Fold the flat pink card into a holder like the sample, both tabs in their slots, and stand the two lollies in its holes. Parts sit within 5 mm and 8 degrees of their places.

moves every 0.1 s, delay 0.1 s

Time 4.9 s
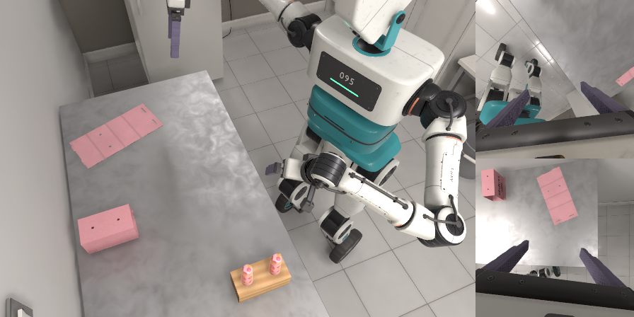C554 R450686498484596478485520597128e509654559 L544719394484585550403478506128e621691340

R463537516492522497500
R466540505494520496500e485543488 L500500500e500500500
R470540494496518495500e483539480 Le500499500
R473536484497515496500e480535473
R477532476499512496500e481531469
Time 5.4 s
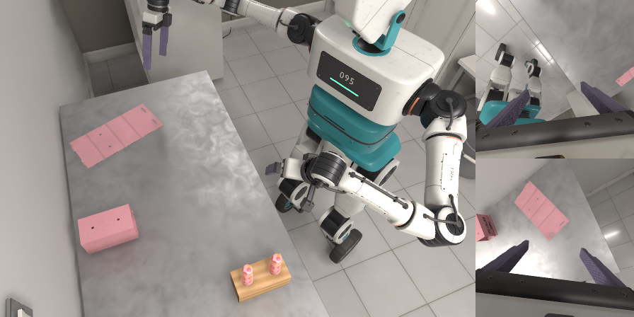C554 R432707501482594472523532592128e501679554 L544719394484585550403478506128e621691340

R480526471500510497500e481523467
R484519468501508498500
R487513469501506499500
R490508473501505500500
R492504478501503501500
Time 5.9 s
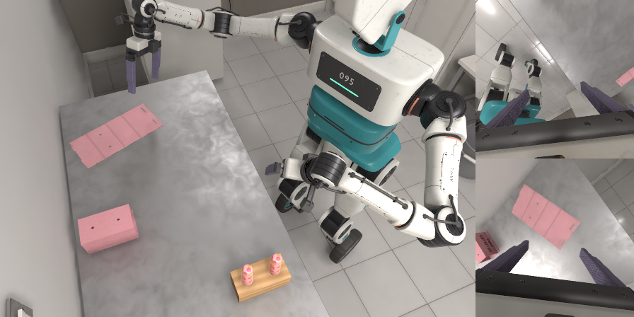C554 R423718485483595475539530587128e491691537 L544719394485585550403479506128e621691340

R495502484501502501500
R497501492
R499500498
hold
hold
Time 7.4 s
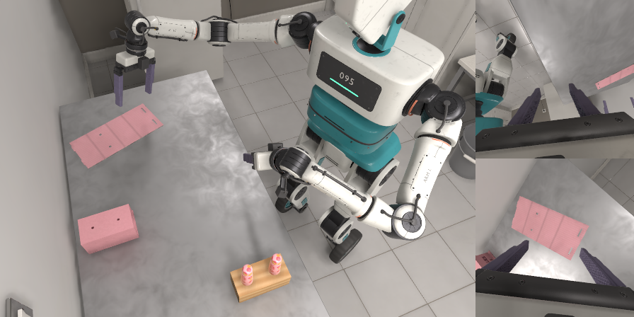C554 R413729480478595476555532577128e489694529 L519731422469572562405483473061e607703349

R481523503497511501500 L456519548512484500482e478521528
R483521502497510500500e500508491 L456519547512484500500e479522532
R485518502498508500500 L457519546512484500487e480522535
R488514501499506501500 L461518541511486500500e482520534
R491509501499505501500 L467515534509488500493
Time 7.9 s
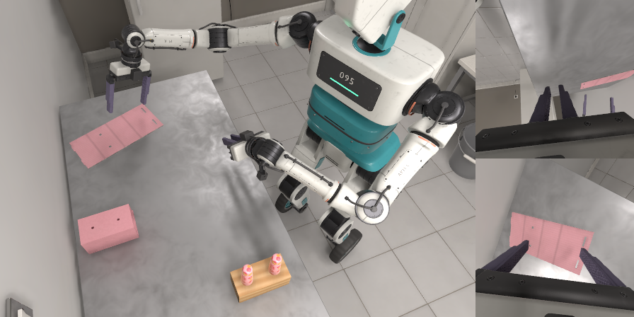C554 R403740482474593475567536565128e489698525 L495742447452558566417494445021e594715366

R494507501499504500500 L474512526507490500500
R495505501 L481508519505493500500
R497503500500501501500 L490504510503496501500
R499501500
hold
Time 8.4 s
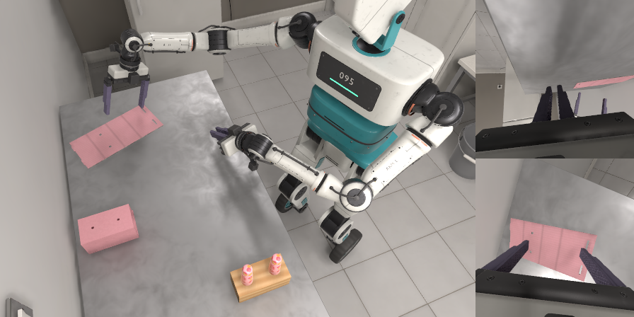C554 R401744482472593476570537561128e488699523 L485746458444551565424500435014e588721379

hold
R499504502
R498509504
R497515505
R498519504
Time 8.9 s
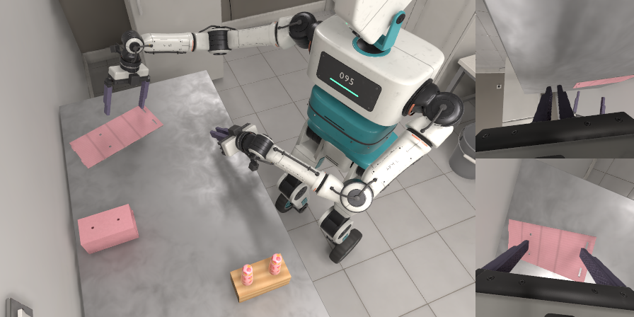C554 R400746483471593476570538561128e489699524 L485746458444551565424500434014e589721378

R499517503
R500513502
R504506502
R511503503
R523503500 L499501500
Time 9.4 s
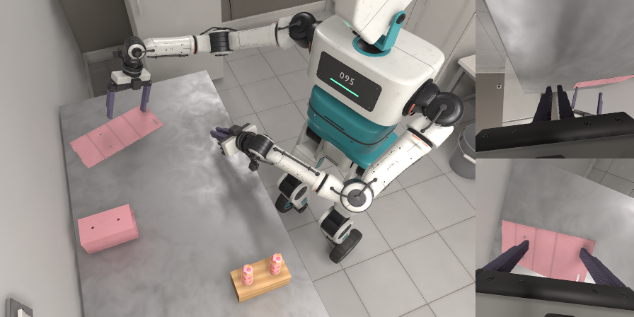C554 R401752485471593476570538561128e490701525 L485746458444551565424500435014e589721378

R534502495
R543502491e519509532
R548503489
R549503488
R550503488499500498500
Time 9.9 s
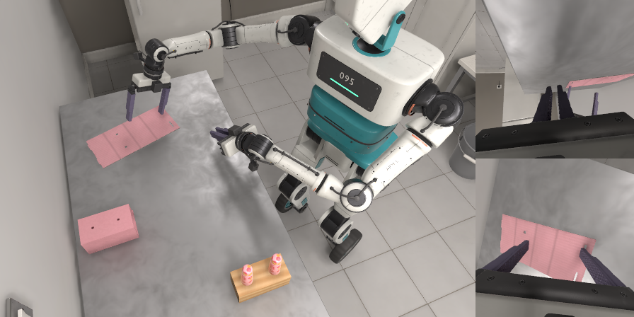C554 R421752481470593476569538561127e498705540 L485746458444551565424500435014e589721379

R550503489e516495524
R550503489e516497521
R550503488e515498518
R548503488e513500514
R546503489e512503510
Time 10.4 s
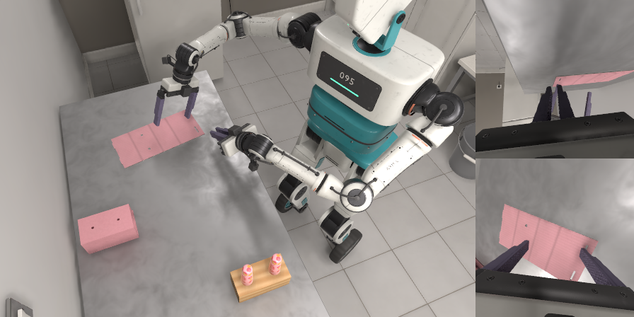C554 R447752476471593476570538561127e506702553 L485746458444551565424500435014e589721379

R543503490
R534503492
R525503494
R513503496
R505503498
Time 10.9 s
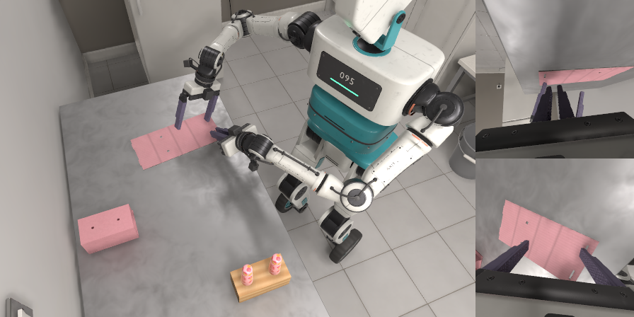C554 R464752472471593476570537561127e511703557 L485746458444551565424500435014e589721379

hold
R501503499
R501501499
R501495499
R500488499 Le498496497
R499489500 Le495486489
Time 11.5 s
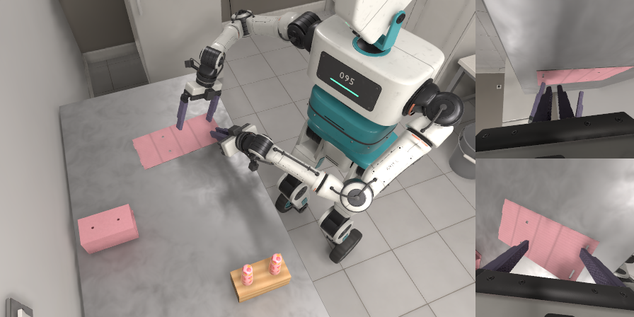C554 R465751472472593476570537561128e511703557 L485746458444551565424500435014e589721379

R499495500 Le491475483
Le489468482
L500500500e489467485
R500500500 Le489466488
Le488464491
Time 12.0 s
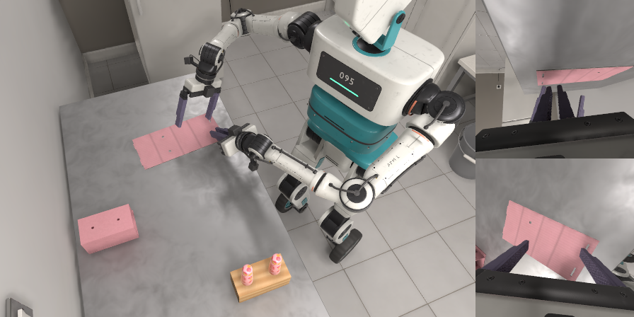C554 R465748472472593476570537561128e510702557 L485746458444551565425500434014e584708371

Le488465495
Le489467498
Le490470501
Le491473503
Le494477503
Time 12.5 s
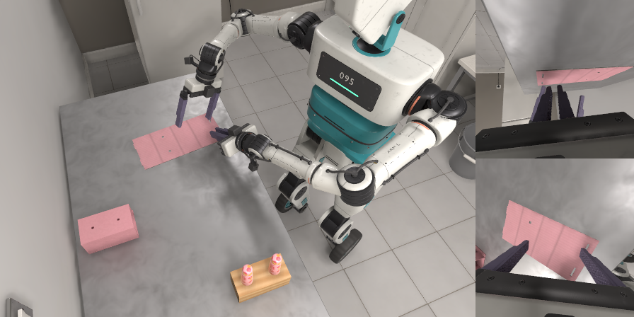C554 R465749472472593476570537561128e510702557 L485746458444551565425500434014e578690368

Le494482504
R499500499 Le495488504
R494501496501501498500 L497502503500503499500e498509504
R487502492502503496500 L493506503500507500500e502530505
R480504488503504495500e481512471 L492509502500508500500e503538509
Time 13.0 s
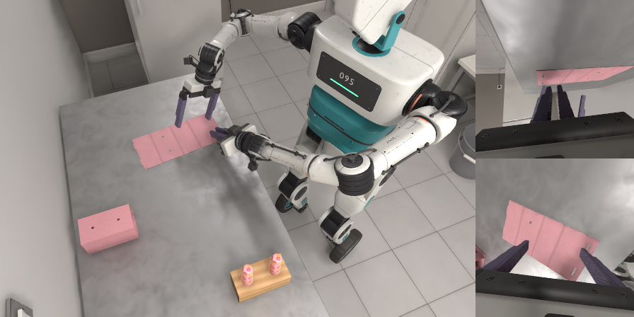C554 R464749471473593476571536561128e508701555 L484746458445552566423500436014e576683370

R477504485504504494500e480522461 L492509502500508500500
R477504483505504493500 L492510503500508500500
R473503482505505493500 L492510504500508500500
R466504477506506491500 L493512503500507500500
R461505474507507490500 L494515502500506500500
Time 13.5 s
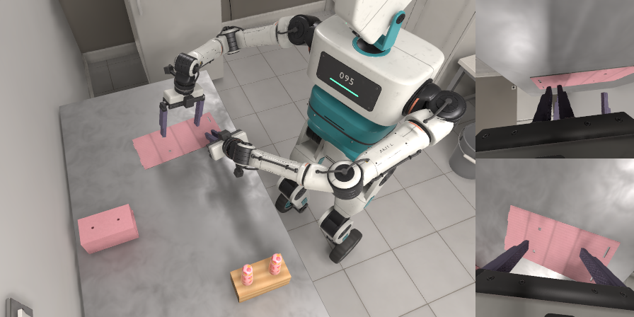C554 R452751463483598486579522557128e497709535 L480752460456552573414500448014e575700378

R465504475506507491500 L496515501500504500500
R471503480505506493500 L498513501
R474503483505505495500 L500512501
R475504484504504495500 L501517498
R480509487503503496500 L501523497498500499500
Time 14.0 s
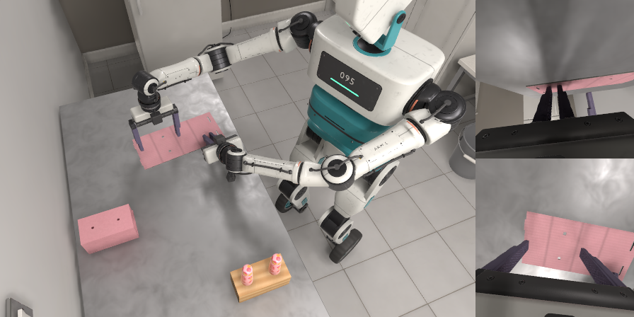C554 R435753451500600499587500549128e487703502 L478756461460550577411500454014e574705386

R486512492502502498500 L501527497
R492509497 L502528496
R495505499500501500500
hold
hold
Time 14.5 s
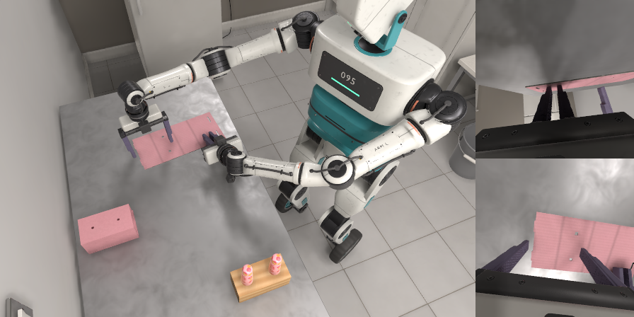C554 R430756447505600503589494546128e486696489 L477756462459546579411500454014e574707388

R499508502
R501513504
R504512505
R506508505
hold
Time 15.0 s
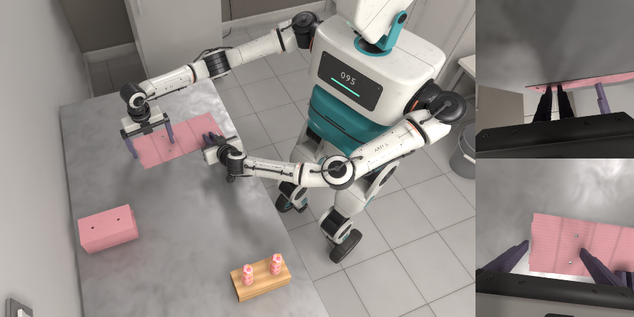C554 R430759448504600502589495545128e487699492 L477756462459546579411500454014e574708388

R502506503
hold
hold
R502498502
R504490503
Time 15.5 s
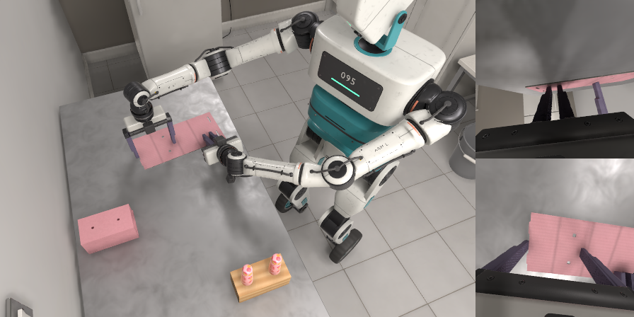C554 R431759449503600501589497545128e487701495 L477756462459546579411500454014e574708388

R506481504
R509476505
R512476506
R514478508e497492512
R518482510e497491519
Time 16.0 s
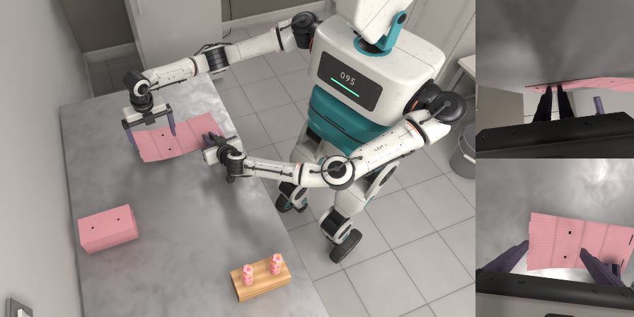C554 R433748450502600501589498545128e486698498 L477756462459546579411500454014e574708388

R521487511e498493522
R520498511e500497521
R514506508e500497517
R503501502e498491507
R491492496e495484493
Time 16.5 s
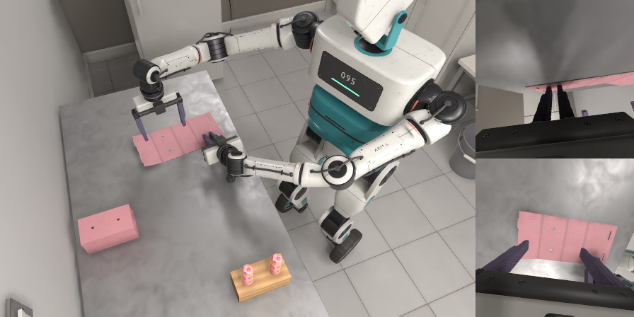C554 R443742454503600502589496545128e485696509 L478756462459546579411500454014e574708388

R474489488e495479476
R463495482499500501500e495479464
R468515484496500507500
R479533491494500512500
R489535497494500512500
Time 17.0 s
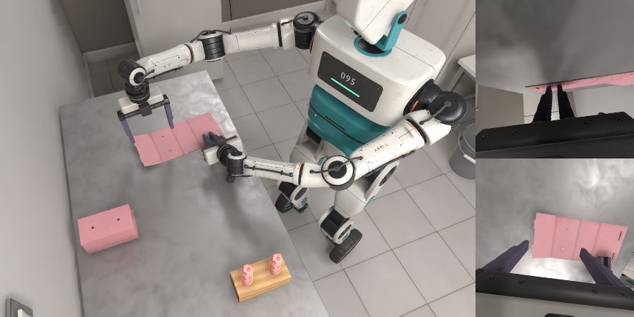C554 R432740448500600500589499545128e483688500 L477756462459546579411500454014e574708388

R495525499496500508500
R497514499498500504500
L503528494
R498503500
hold
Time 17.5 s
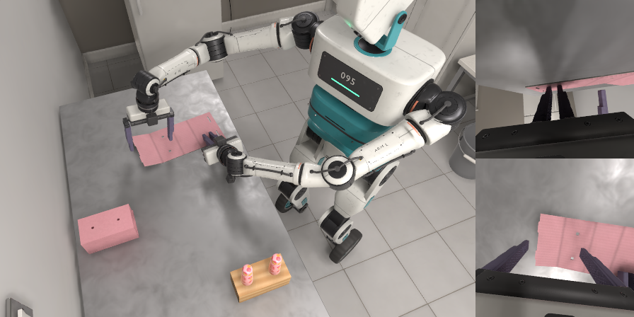C554 R429750447487599494588514545128e485695509 L478756462459546579411500454014e574708388

hold
hold
R497504500
R496505500
R497505500
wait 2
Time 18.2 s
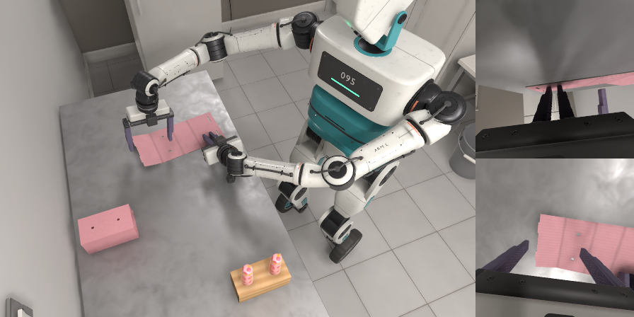C554 R429751447487599494588514545128e485695508 L478756462459546579411500454014e574708388

R498510500501500496500
R499517501503500493500
R505518503503500494500
R510514506
R509506508498500504500
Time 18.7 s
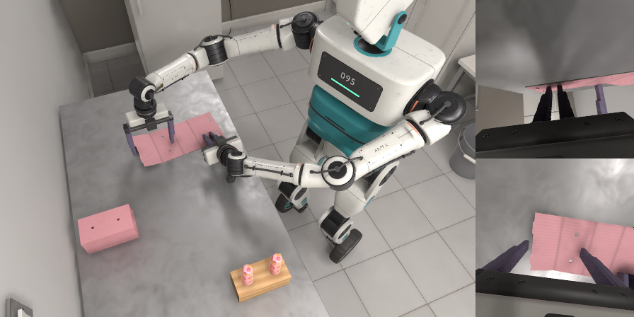C554 R431756448494600497589506545128e485696505 L478756462459546579411500454014e574708388

R507497506494500511500
R509494506493501514500
R512494508494500512500
R520498512497500506500
R529503516
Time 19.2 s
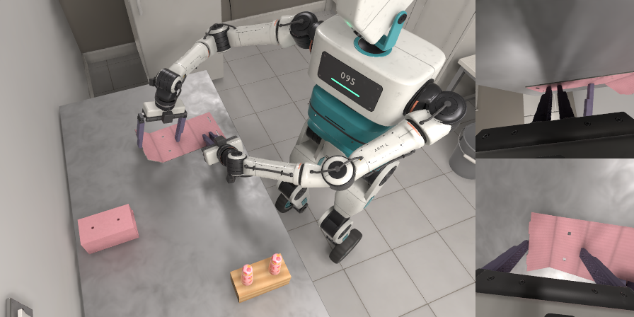C554 R436752451472595486585531543128e488697525 L478756462459546579411500454014e574708388

R535509519
R535513519503500493500
R530512516505500489500
R524512513507500486500
R517514510508500484500
